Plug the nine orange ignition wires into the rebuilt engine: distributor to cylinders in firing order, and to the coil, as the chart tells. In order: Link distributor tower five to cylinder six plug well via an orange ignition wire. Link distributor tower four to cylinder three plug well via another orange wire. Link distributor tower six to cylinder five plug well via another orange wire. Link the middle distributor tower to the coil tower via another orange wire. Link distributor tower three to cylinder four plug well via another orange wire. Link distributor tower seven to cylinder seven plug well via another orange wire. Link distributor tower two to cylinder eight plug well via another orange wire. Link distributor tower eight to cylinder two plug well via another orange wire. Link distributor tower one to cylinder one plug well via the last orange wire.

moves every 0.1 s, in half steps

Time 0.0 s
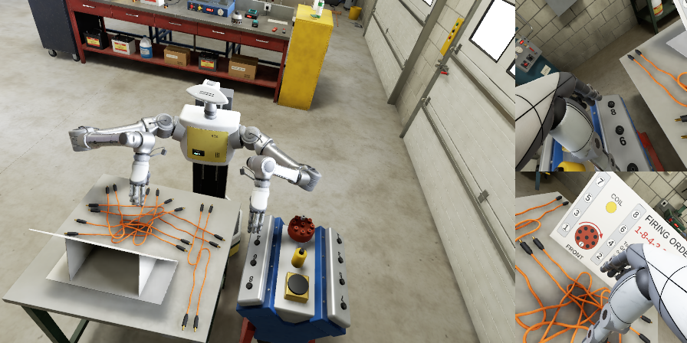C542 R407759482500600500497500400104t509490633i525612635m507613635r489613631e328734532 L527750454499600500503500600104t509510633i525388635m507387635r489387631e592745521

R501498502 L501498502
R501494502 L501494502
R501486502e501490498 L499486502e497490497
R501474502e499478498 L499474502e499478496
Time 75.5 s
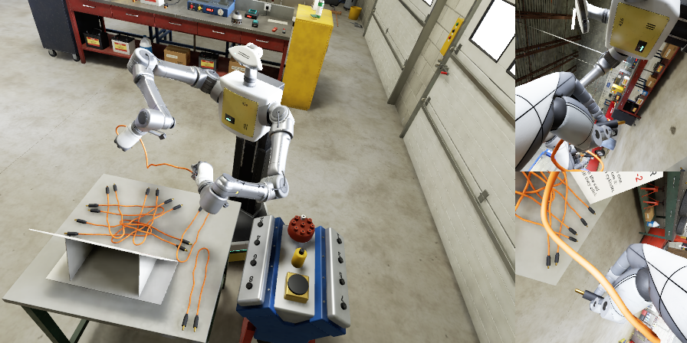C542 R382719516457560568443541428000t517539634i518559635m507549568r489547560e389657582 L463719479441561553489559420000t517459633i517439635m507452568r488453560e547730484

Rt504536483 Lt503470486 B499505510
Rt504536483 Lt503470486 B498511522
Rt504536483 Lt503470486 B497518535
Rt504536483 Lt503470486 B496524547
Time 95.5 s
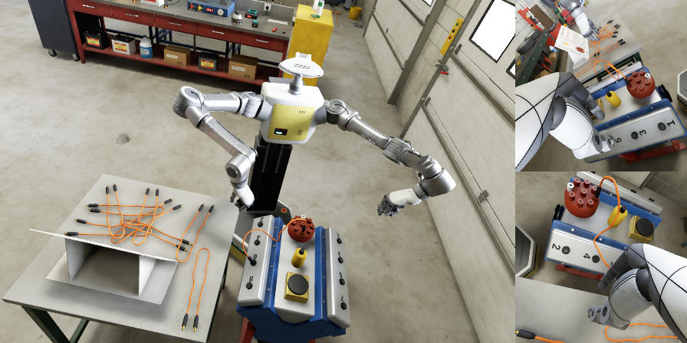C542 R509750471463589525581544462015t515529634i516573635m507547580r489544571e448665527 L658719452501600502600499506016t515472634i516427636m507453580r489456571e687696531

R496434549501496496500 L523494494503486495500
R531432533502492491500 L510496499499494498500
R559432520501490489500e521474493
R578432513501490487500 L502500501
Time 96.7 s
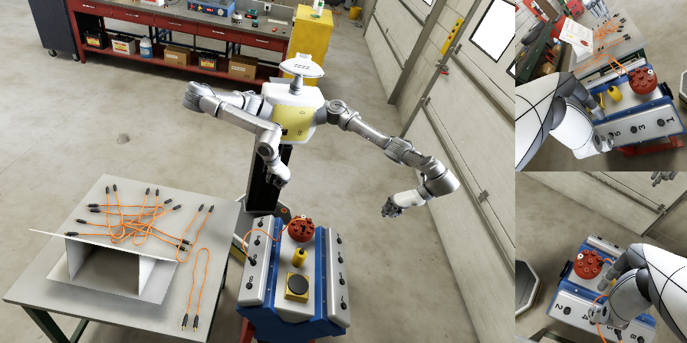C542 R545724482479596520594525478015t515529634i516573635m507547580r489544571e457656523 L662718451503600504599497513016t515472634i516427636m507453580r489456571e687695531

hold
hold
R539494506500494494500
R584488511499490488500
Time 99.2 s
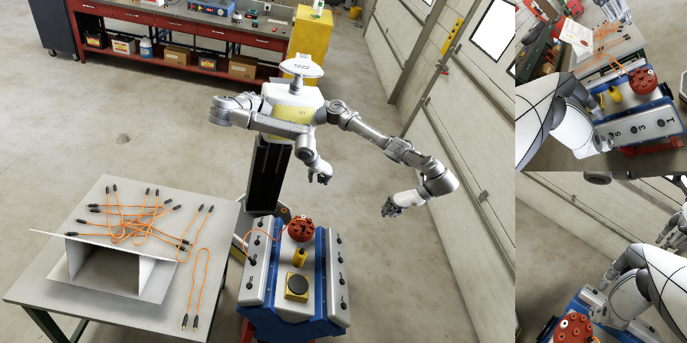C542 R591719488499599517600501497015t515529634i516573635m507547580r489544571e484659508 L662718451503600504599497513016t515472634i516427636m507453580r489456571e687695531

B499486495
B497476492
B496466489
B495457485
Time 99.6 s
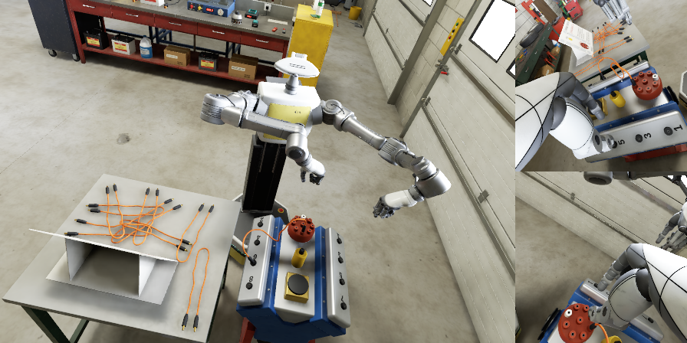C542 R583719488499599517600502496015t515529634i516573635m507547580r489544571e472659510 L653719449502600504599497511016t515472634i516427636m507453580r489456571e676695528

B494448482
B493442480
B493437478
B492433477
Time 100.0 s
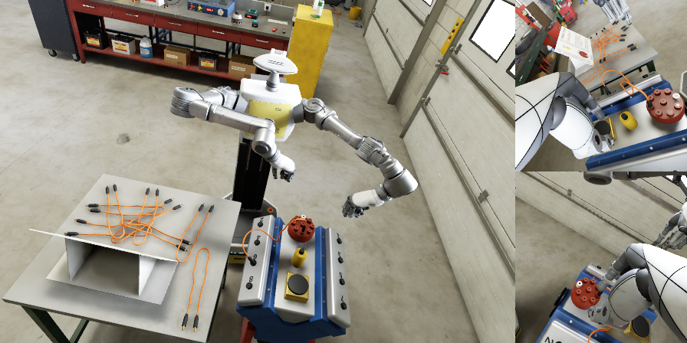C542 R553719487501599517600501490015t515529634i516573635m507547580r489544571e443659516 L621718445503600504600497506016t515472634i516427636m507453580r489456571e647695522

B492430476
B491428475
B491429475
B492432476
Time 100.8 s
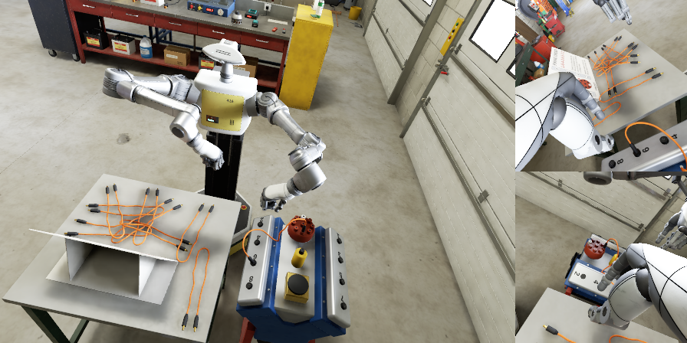C542 R475718494503599517597501476015t515529634i516573635m507547580r489544571e375659535 L536718442504600503600497492016t515472634i516427636m507453580r489456571e579695515

B496463487
B497472490
B498482493
hold
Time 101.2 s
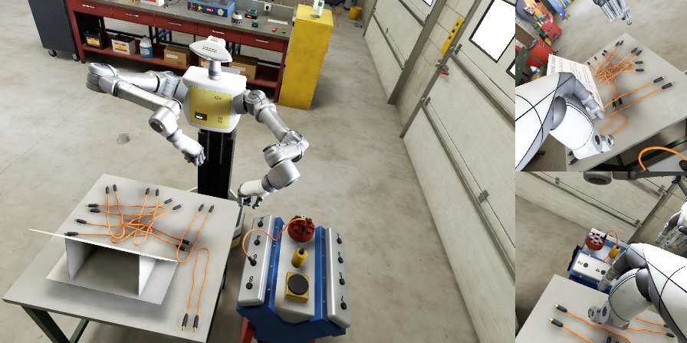C542 R458718497504599517596501473015t515529634i516573635m507547580r489544571e360659541 L518718443504600503599496489016t515472634i516427636m507453580r489456571e563695515

hold
hold
hold
hold
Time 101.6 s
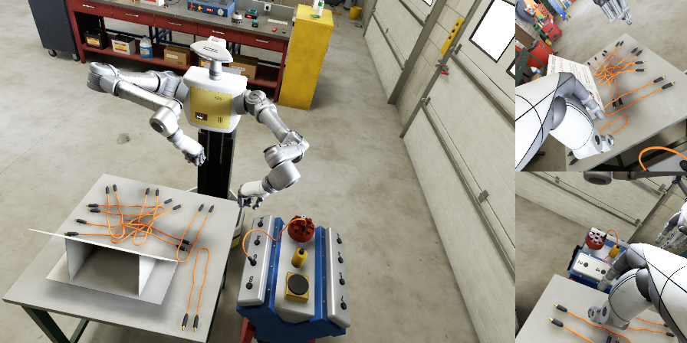C542 R460719497503599517596501473015t515529634i516573635m507547580r489544571e360659541 L519719443503600503599497489016t515472634i516427636m507453580r489456571e562695515

hold
hold
hold
hold
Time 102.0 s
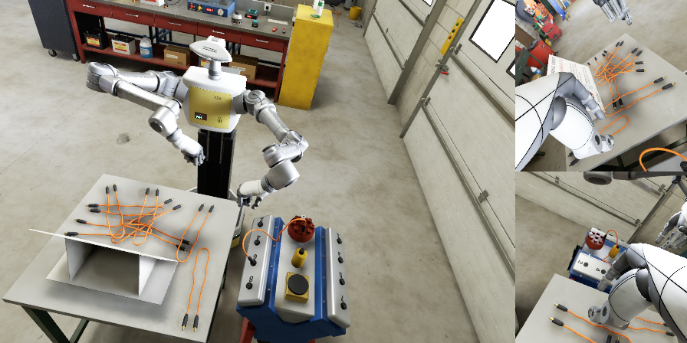C542 R459718497504599517596501473015t515529634i516573635m507547580r489544571e360659542 L518718443503600503599497488016t515472634i516427636m507453580r489456571e562695515

hold
hold
R499512502
R500530500
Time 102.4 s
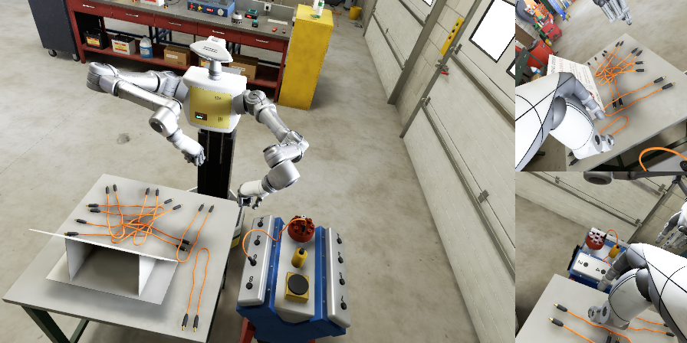C542 R459719497503599517596501473015t515529634i516573635m507547580r489544571e360659541 L519718443503600503599497489016t515472634i516427636m507453580r489456571e562695515

R503556495
R504578491e510540477
R504594491e512546474
R506598490e514552474
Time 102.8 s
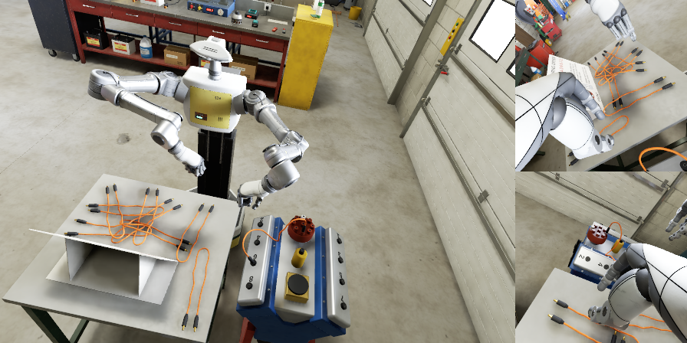C542 R460734495503598517596502473015t515529634i516573635m507547580r489544571e361666537 L519718443503600503599497489016t515472634i516427636m507453580r489456571e562695515

R506598490e514558474
R506600490e518560473
R504598491e518560475
R504600491e519564477
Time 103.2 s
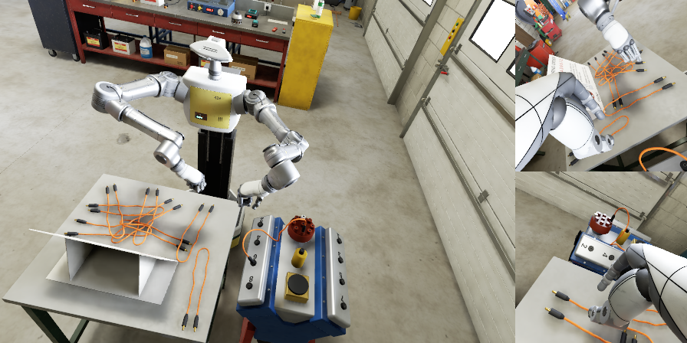C542 R462756492503598517596502473015t515529634i516573635m507547580r489544571e365677532 L519718443503600503599497489016t515472634i516427636m507453580r489456571e562695515

R506598490e521566478
R506598490e524566479
R506596490e524572481
R504588491499498498500e523566486
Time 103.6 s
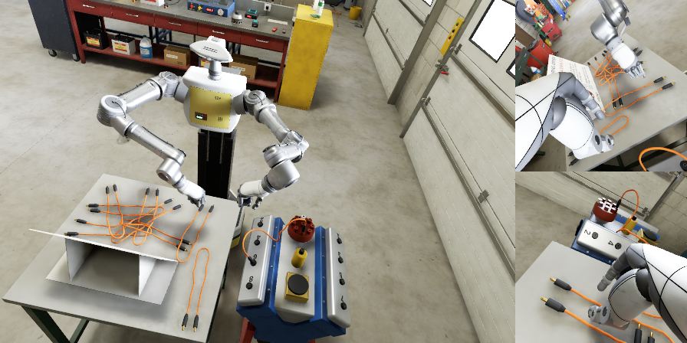C542 R463776489503598517596502473015t515529634i516573635m507547580r489544571e369690528 L519718443503600503599497489016t515472634i516427636m507453580r489456571e562695515

R502566493e518554489
R501542498e511536493
R501518502e505520497
R499506502e500514500
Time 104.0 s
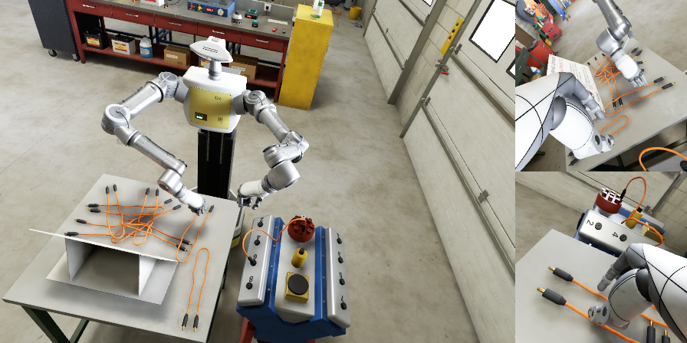C542 R464787488504598518597501474015t515529634i516573635m507547580r489544571e372697527 L519719443503600503599497489016t515472634i516427636m507453580r489456571e562695515

hold
hold
hold
hold
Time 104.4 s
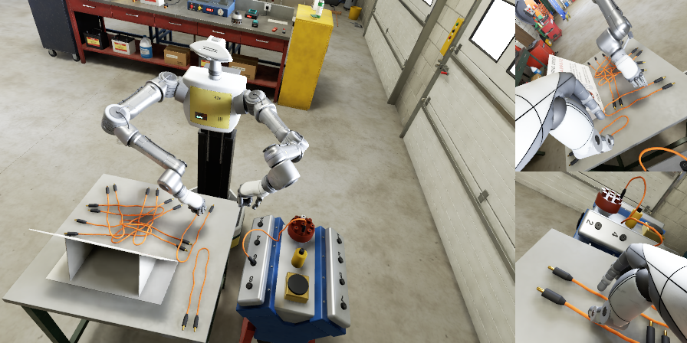C542 R464787488504598517597501474015t515529634i516573635m507547580r489544571e372697527 L519718443503600503599497489016t515472634i516427636m507453580r489456571e562695515

R499496502
hold
R497496503
hold
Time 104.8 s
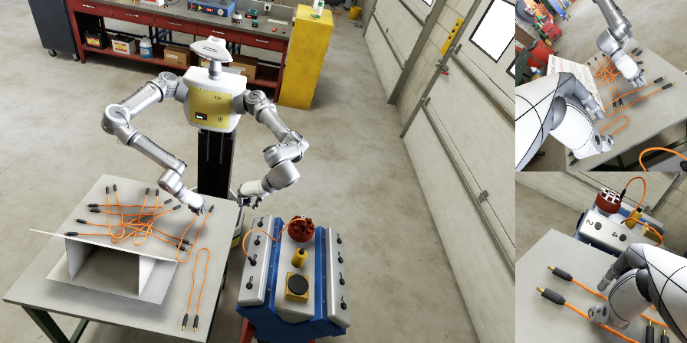C542 R464787488504598517597501474015t515529634i516573635m507547580r489544571e372697527 L519718443503600503599497489016t515472634i516427636m507453580r489456571e562695515

hold
hold
R501502512
R502508522498502501500
R505516536
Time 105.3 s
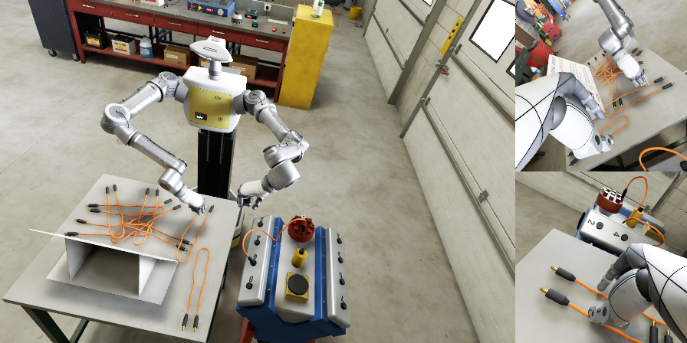C542 R464788490504598517596501474015t515529634i516573635m507547580r489544571e371696527 L519718443503600503599497489016t515472634i516427636m507453580r489456571e562695515

R506522548500502500500
R508528556500502500500
R508530554e511500495
R508532546499502498500e505514497
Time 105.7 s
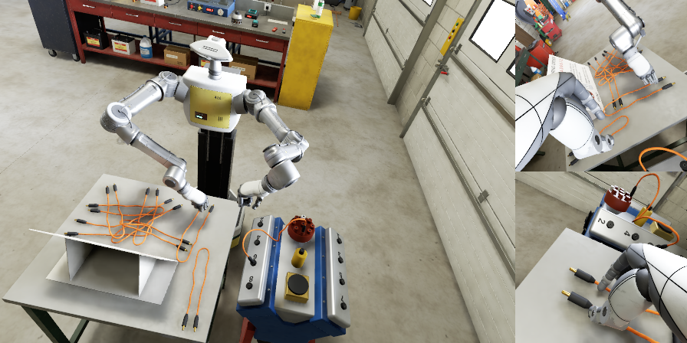C542 R466794500503599517596501472015t515529634i516573635m507547580r489544571e372695527 L519718443503600503599497489016t515472634i516427636m507453580r489456571e563694515

R505532536e500530500
R502532524e500538500
R502522514e504524499
R501516510
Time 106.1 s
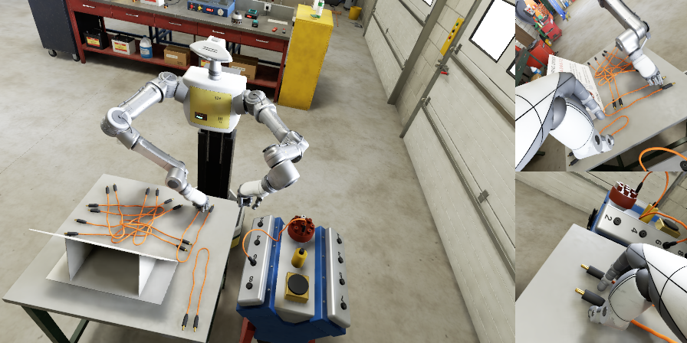C542 R467800504504598517596501472015t515529634i516573635m507547580r489544571e372701527 L519718443503600503599497488016t515472634i516427636m507453580r489456571e562695515

R500508506
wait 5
R499500504
hold
hold
hold
R499498504t500501500
Rt501507499i501494499m500500499r500500499
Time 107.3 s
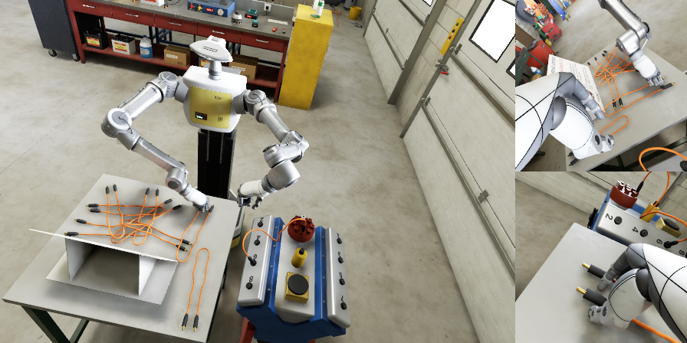C542 R467801504504598517596501472015t515529634i517573635m507547580r489544571e371702527 L519718443503600503599497489016t515472634i516427636m507453580r489456571e562695515

Rt501513497i502488497m500500496r500500497
Rt501514496i502486496
Rt499494501i499505501m500500502r500500501
Rt498490502i498509502m500500502
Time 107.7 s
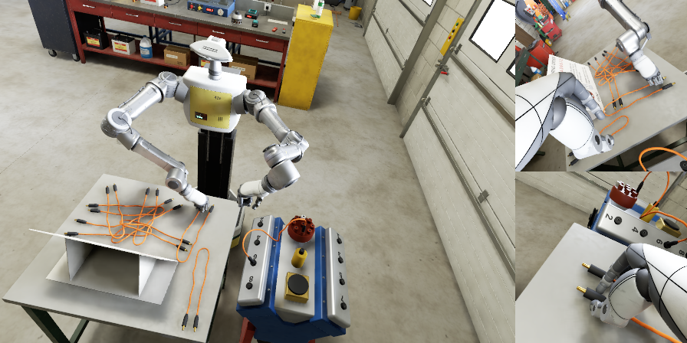C542 R467801504504598517596501472006t516535633i517568634m507547578r489543570e371702527 L519718443503600503599497489016t515472634i516427636m507453580r489456571e562695515

Rt499500500i499500500m500500502r500500502
Rt501516496i502485496m500500497r500500498
Rt500501501i500502501m500500501r500500501
Ri499506502r500500501
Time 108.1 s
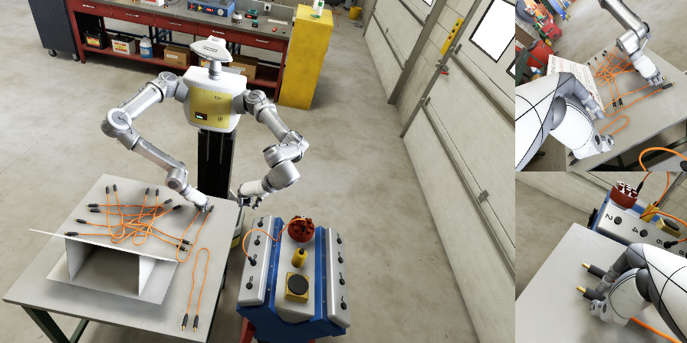C542 R467801504504598517596501472005t516536633i517568635m507547578r489543571e371702527 L519718443503600503599497489016t515472634i516427636m507453580r489456571e562695515

Rt500507498i501493498m500500501r500501500
Rt503525491i504475491m500500497r500500497
Rt504535484i506466484
Rt503531486i504471486m500500496r500500497
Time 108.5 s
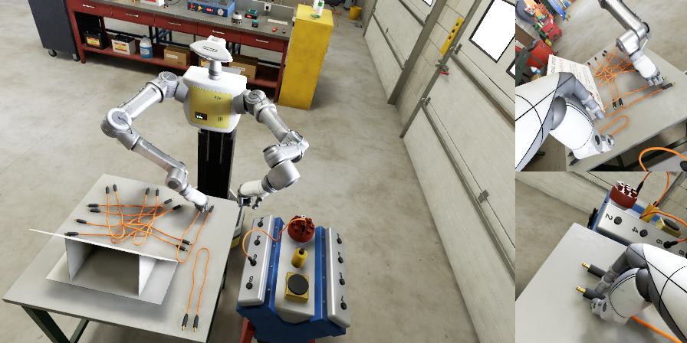C542 R467801504504598517596501472000t517540632i518563634m507547577r489544568e371702527 L519718443503600503599497489016t515472634i516427636m507453580r489456571e562695515

Rt503530486i504472486m500500497r500500497
Rt503528486m500500497r500500497
Rt503527487m500500497r500500497
Rt503527487i505472486m500500497r500501497
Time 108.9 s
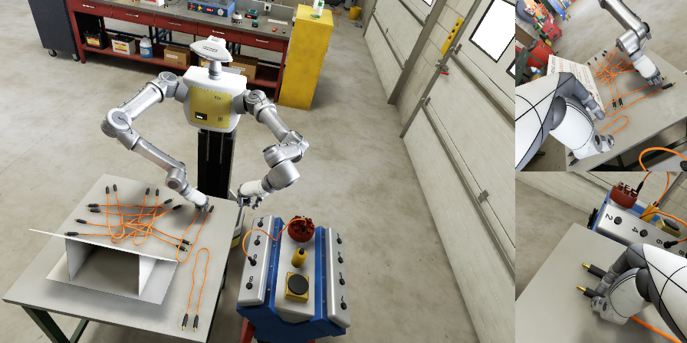C542 R467801504504598517596501472000t517542632i518563633m507547573r489544565e371702527 L519718443503600503599497489016t515472634i516427636m507453580r489456571e562695515

Rt502527487m500500497r500501497
Rt502527487m500500497r500501497
R500498506t502527487m500501497
Rt502527487r500501498
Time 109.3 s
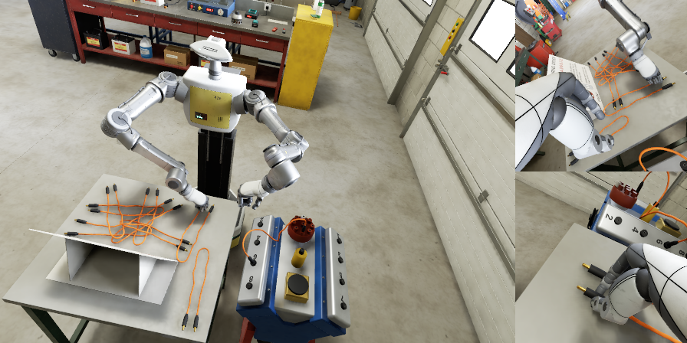C542 R467801504504598517596501472000t517542632i517562634m507548569r489545561e371702527 L519718443503600503599497489016t515472634i516427636m507453580r489456571e562695515

R497496505t502527487r500501499
R499492504t502527487m500501499r500501499
R499482504t502527487
R499468504t502527487
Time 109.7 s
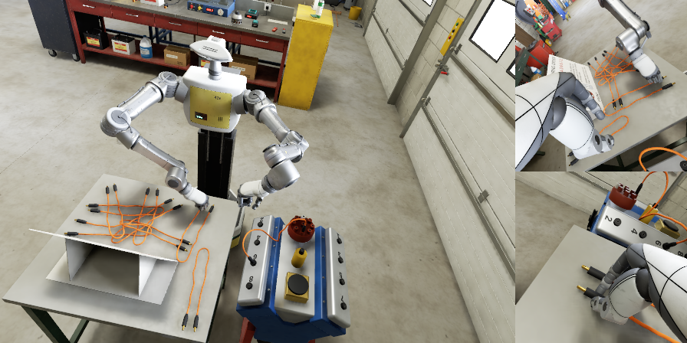C542 R466798504504598517596501472000t517542632i517562634m507549568r489546560e371701527 L519718443503600503599497489016t515472634i516427636m507453580r489456571e562695515

R499460504t502527487
R499464504t502527487
R499476504t502527487
R499488504t502527487
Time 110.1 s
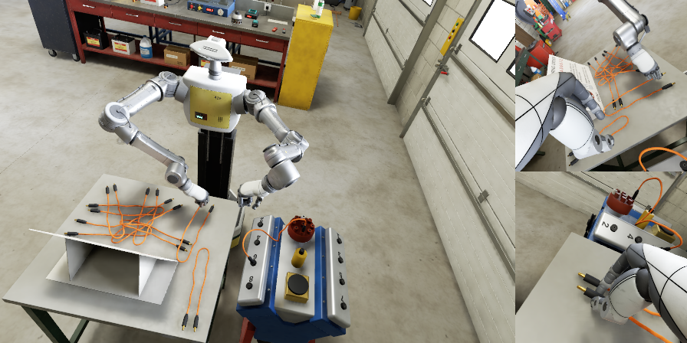C542 R466792504504599517596501472000t517542632i517562634m507549568r489546560e370695528 L519718443503600503599497489016t515472634i516427636m507453580r489456571e562695515

Rt502527487
Rt502527487
R499498504t502527487
Rt502527487
Rt502527487
Rt501527487
R499496504t501527487
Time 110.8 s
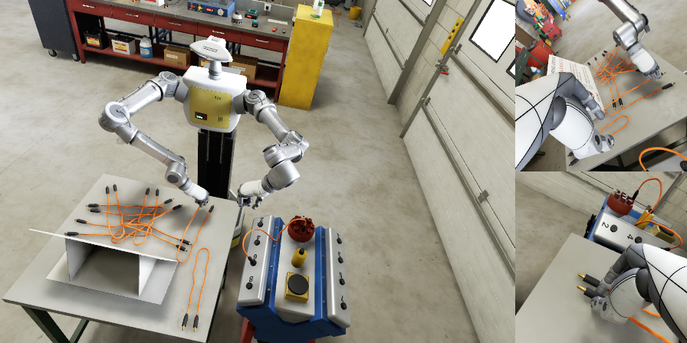C542 R467792504504598517596501472000t517542632i517562634m507549568r489546560e370695528 L519718443503600503599497489016t515472634i516427636m507453580r489456571e562695515

R499488502499502498500t501527487
R500474500497506495500t501527487
R499460498496510493500t501527487
R498444494497512488500t501526487
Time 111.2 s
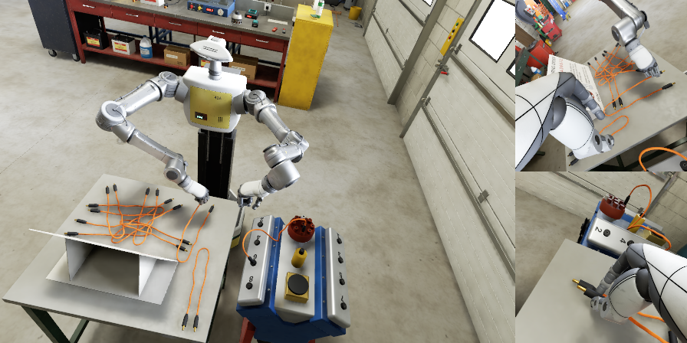C542 R467786503509599515594497467000t517542632i517562634m507549568r489546560e366695529 L519718443503600503599497489016t515472634i516427636m507453580r489456571e562695515

R500430492496514485500t501526487
R499420490495516483500t501526487
R501416489495518483500t501526487
R501416487494520483500t501526488
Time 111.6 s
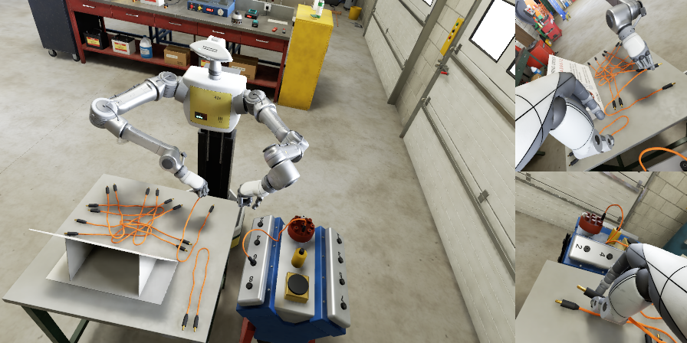C542 R468769500522597510589485456000t517542632i517562633m507549568r489546560e357696534 L519718443503600503599497489016t515472634i516427636m507453580r489456571e562695515

R502416485493520481500t501526488
R504416483495518481500t501526488
R505416480495518481500t501527487
R505416478493518481500t501527487
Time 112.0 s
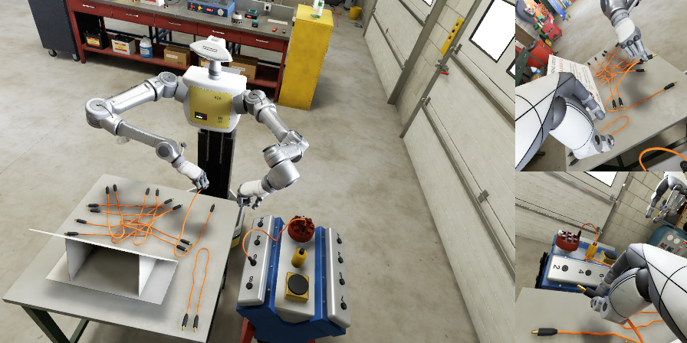C542 R469754496533594503580473447000t517542632i517562633m507549568r489546560e350700539 L519718443503600503599497489016t515472634i516427636m507453580r489456571e562695515

R505418478493518481500t501527487i506472485e488510509
R506418476495518481500t500526487e493514506
R508418475495518481500t500526487e499518502
R506418476494520483500t500526487e504522499
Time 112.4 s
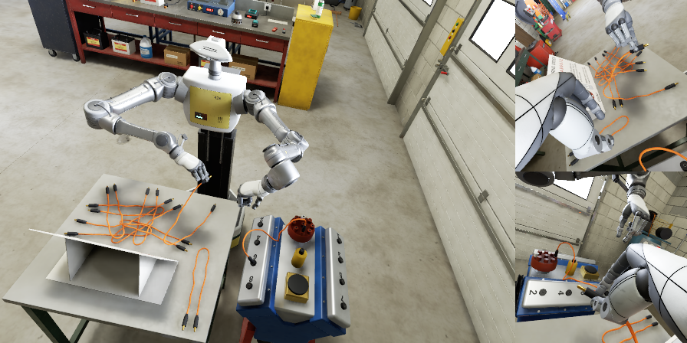C542 R471735489547588494567460437000t517542632i517562633m507549568r489546560e348702540 L519718443503600503599497489016t515472634i516427636m507453580r489456571e562695515

R506418476494520483500t500526488e507520496
R506418476493518481500t500526488e507522496
R506420476493518481500t500526488e513520493
R506420476493520481500t500526488e518520489
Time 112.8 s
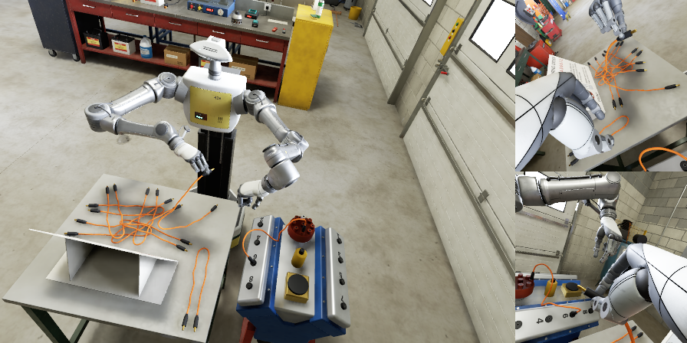C542 R473718483556581483552450431000t517542632i517562633m507549568r489546560e349706540 L519718443503600503599497489016t515472634i516427636m507453580r489456571e562695515

R509418477493520481500t500526487e521516486
R509418477493518481500t500526487
R506418476493518481500t500526487
R506420476493520481500t500526488
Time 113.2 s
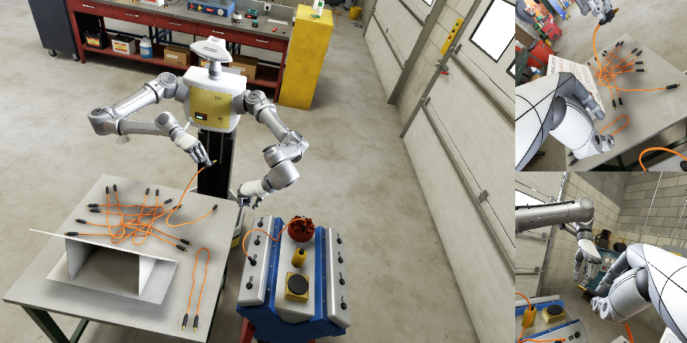C542 R475701477563573473535442427000t517542632i517562633m507549568r489546560e354708537 L519718443503600503599497489016t515472634i516427636m507453580r489456571e562695515

R506418476494520483500t500526488
R509418477494520483500t500526488
R509418477493518481500t500526488e540498477
R509418477491518482500t500526488e541494477
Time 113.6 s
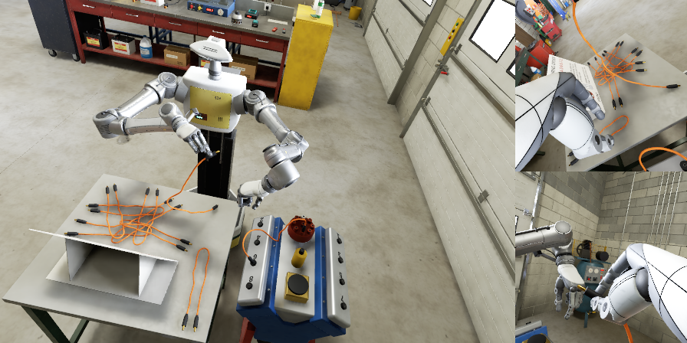C542 R477683471567563461518436426000t517542632i517562633m507549568r489546560e361708533 L519718443503600503599497489016t515472634i516427636m507453580r489456571e562695515

R506418476491520482500t500526488e545492476
R507420478494520483500t500526488
R506422482494516485500t499526488
R505424486495514487500t499526488
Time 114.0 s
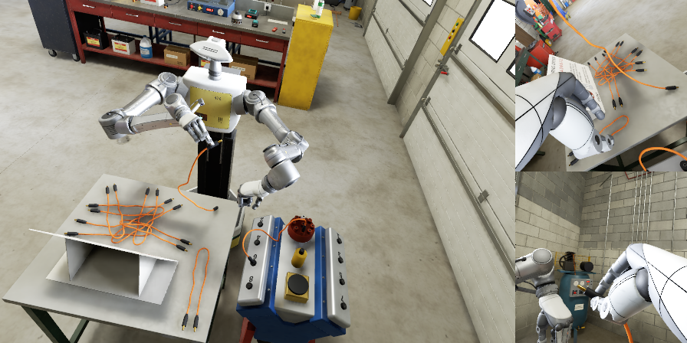C542 R479667465568554451501432427000t517542632i517562633m507549568r489546560e369704528 L519718443503600503599497489016t515472634i516427636m507453580r489456571e562695515

R504430491496510491500t499526488i506471485
R500432494496506493500t499526488e520460489
R499434498497504497500t499526488e513456495
R497436503t499527488e510454497
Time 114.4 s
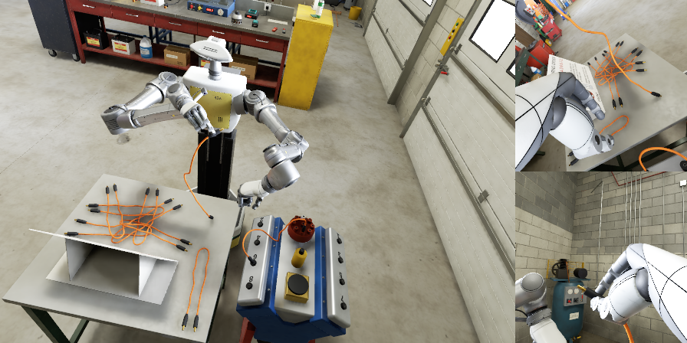C542 R479653463568551447495431428000t517541632i517562633m507549568r489546560e374696526 L519718443503600503599497489016t515472634i516427636m507453580r489456571e562695515

R497438505t499527488
R497438505t499527488
R497438505t499527487
R497438505t499527487
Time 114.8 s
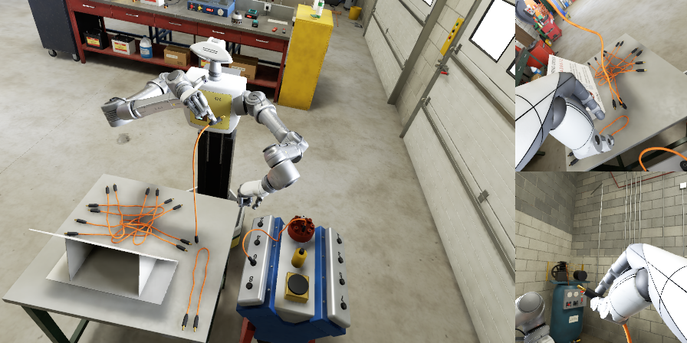C542 R479641464568551447495431428000t517541632i517562633m507549568r489546560e376687526 L519718443503600503599497489016t515472634i516427636m507453580r489456571e562695515

R497438503t499527487
R497446505t499527487
R497454505t499527487e507466502
R497464503t499527487e506474500
